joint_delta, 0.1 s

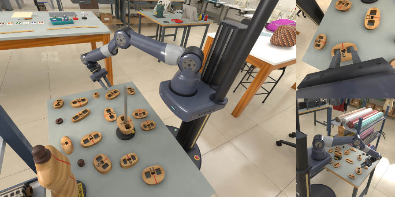R joints 48 89 30 6 103 8, 409 -351 816, -37 56 -74, 83 55 0, 33. Torso joints 580. Base. Camera 585 499 1448, -40 -65 -65, -89 45 9

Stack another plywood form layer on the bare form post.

R524526470508497515500 B500500500
